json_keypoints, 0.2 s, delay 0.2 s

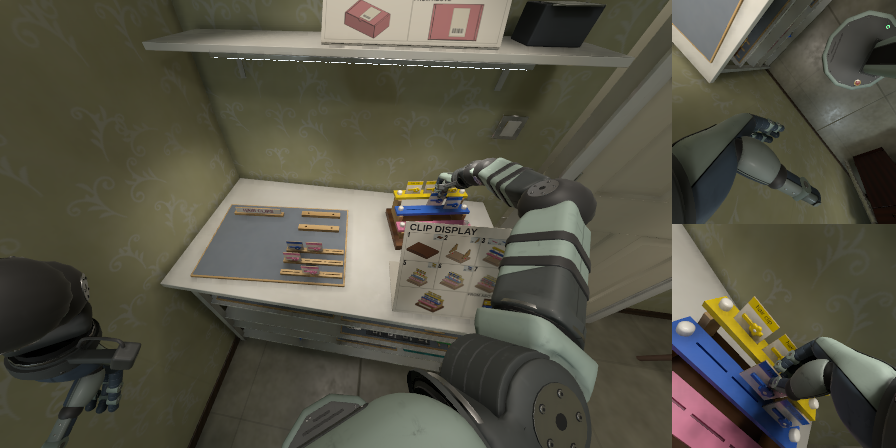R 541 -659 186, 8 -3 -100, 91 -40 9, 0, tips 13 33 105, 20 43 105, 5 43 106, -8 36 47. L 265 248 337, -71 44 -55, -62 0 79, 81, tips 13 10 103, 18 -89 104, 3 -90 105, -11 -90 102. Base. Head -26 47. Camera 126 -37 718, 61 -29 -73, -43 -90 0
{"right": {"points": [530.9, -655.1, 305.7, 531.7, -655.1, 185.3, 550.0, -663.1, 187.1], "thumb": [12.5, 32.6, 104.6], "index": [20.1, 43.4, 105.4], "middle": [5.0, 43.2, 105.8], "ring": [-8.2, 36.1, 47.0]}, "left": {"points": [349.9, 194.7, 403.4, 234.1, 247.8, 376.8, 296.2, 248.2, 297.7], "thumb": [12.6, 10.3, 103.3], "index": [17.7, -89.0, 104.3], "middle": [3.4, -89.5, 105.3], "ring": [-10.6, -90.1, 102.1]}, "base": [0.0, 0.0, 0.000], "head": [-0.449, 0.821]}

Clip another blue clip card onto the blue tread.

{"right": {"points": [533.6, -651.9, 304.4, 532.4, -653.2, 184.0, 550.8, -661.0, 185.6], "thumb": [13.6, 42.5, 100.7], "index": [18.9, 38.8, 103.7], "middle": [4.4, 37.8, 102.8], "ring": [-8.2, 36.1, 46.9]}, "left": {"points": [349.7, 194.9, 403.5, 233.9, 248.0, 376.8, 296.0, 248.5, 297.7]}}
